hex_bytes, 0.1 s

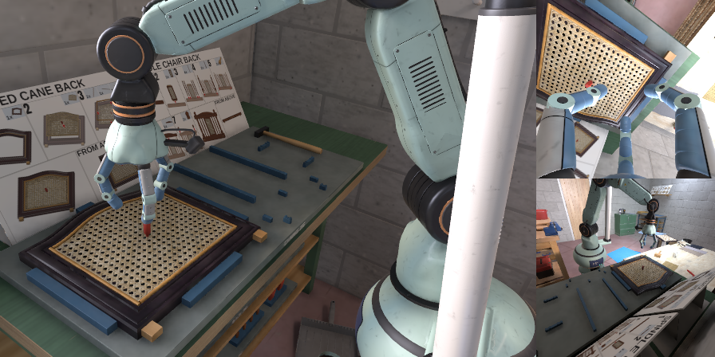R -173 390 588, 1 100 1, -52 1 -85, 61, tips 0 -38 147, 33 19 147, -33 19 147. Base. Camera 586, 5 48 87, 100 -10 0

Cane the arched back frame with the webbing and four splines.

done
